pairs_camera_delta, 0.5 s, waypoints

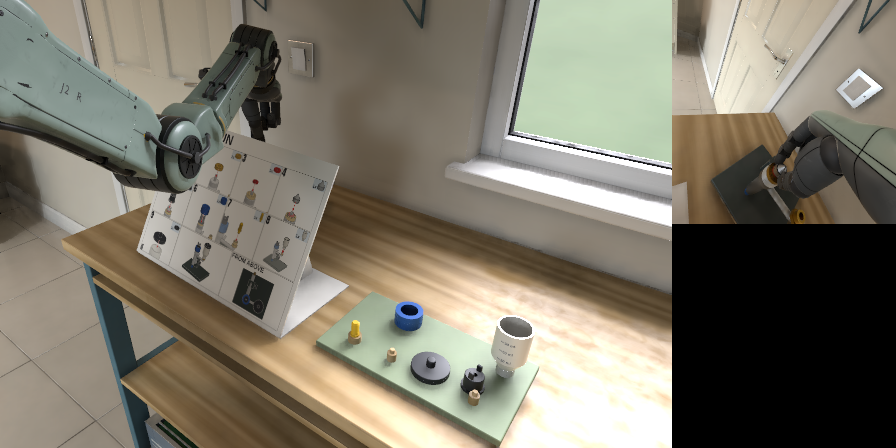R -178 -190 1112, -2 86 52, -1 -52 86, 0, tips 9 42 148, 28 69 150, 8 53 91, -13 48 81. Camera 565, 2 -87 -49

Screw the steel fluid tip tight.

position x=+2 y=+0 z=-1 rotation rx=+0.0 ry=-0.1 rz=+0.0 grip=-1 thumb thumb_x=+12 thumb_y=-4 thumb_z=-1 index index_x=-6 index_y=+5 index_z=+0 middle middle_x=+0 middle_y=+0 middle_z=+0 ring ring_x=+0 ring_y=+0 ring_z=+0
